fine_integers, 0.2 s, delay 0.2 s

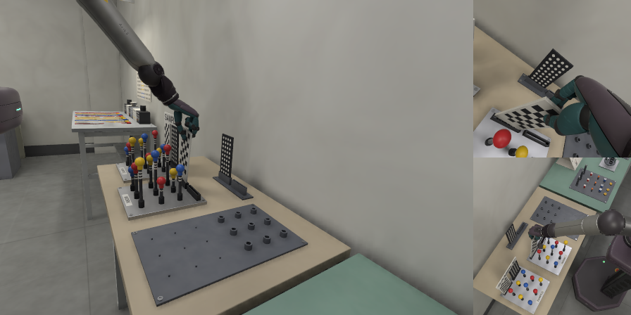R 552 293 1032, 3 0 -100, 99 15 3, 0, tips 15 40 125, 22 54 126, 7 55 125, -10 43 56, -22 42 51. Base. Camera 369 -553 1208, 40 87 -27, 91 -40 8
55198,29269,103182,20335,23616,322,19,1508,3952,12459,2199,5447,12575,725,5493,12486,-992,4281,5605,-2200,4202,5056,0,0,0

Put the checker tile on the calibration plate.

55200,29260,102922,20338,23624,329,0,1965,6649,11257,2006,4026,11968,512,4319,11907,-1003,4303,5602,-2133,4121,5085,-9,-16,-1
